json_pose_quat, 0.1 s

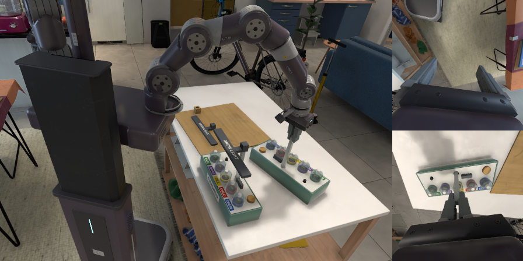R 184 -660 217, 13 -12 -98, 63 78 -1, 12. L 337 462 295, 0 0 -100, 0 100 0, 94. Base. Camera -691 -436 803, 80 14 -58, 22 -97 6
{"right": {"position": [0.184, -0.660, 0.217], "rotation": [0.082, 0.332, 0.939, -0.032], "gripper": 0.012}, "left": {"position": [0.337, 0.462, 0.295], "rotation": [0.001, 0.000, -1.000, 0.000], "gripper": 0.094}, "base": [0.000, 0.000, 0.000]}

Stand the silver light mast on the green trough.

{"right": {"position": [0.182, -0.659, 0.216], "rotation": [0.086, 0.331, 0.939, -0.033], "gripper": 0.000}}
